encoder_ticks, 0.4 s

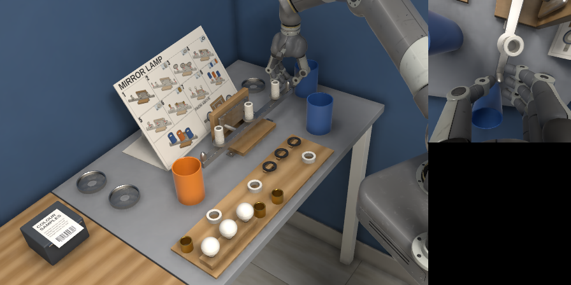R joints 7 59 6 59 -24 71 -59, 786 -50 101, 3 2 -100, 80 59 4, 19, tips 0 -21 176, 30 17 177, 0 22 179, -30 17 178. Torso joints 814. Base. Camera -407 665 948, 74 -26 -62, -40 -91 -9
2130,2721,2113,2714,1776,2860,1382,19,0,-21,176,30,17,177,0,22,179,-30,17,178,814,0,0,2048

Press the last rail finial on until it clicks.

2128,2715,2110,2698,1768,2893,1370,25,0,-24,176,30,22,178,0,23,178,-30,22,178,814,0,0,2048
